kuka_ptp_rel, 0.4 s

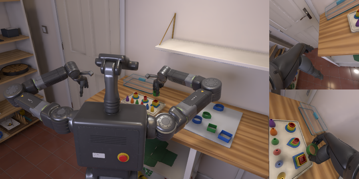R joints 119 50 -109 102 79 -59 47, 552 -211 94, -1 0 -100, 98 18 -1, 41, tips 15 19 124, 24 75 125, 6 75 125, -10 42 56, -22 41 51. L joints 104 68 -78 123 74 -84 55, 447 271 135, 0 0 -100, -100 0 0, 96, tips 15 12 123, 21 -106 124, 4 -106 125, -13 -107 122, -28 -104 102. Torso joints 252. Base. Camera -617 -131 758, 87 5 -49, 8 -100 2

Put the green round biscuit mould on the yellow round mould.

R: PTP_REL {A1 -2.76, A2 -17.42, A3 1.90, A4 -10.26, A5 -0.70, A6 -1.18, A7 7.97}
R: GRIP(26.8)
L: PTP_REL {A1 0.08, A2 0.04, A3 0.06, A4 0.10, A5 0.06, A6 -0.08, A7 0.04}
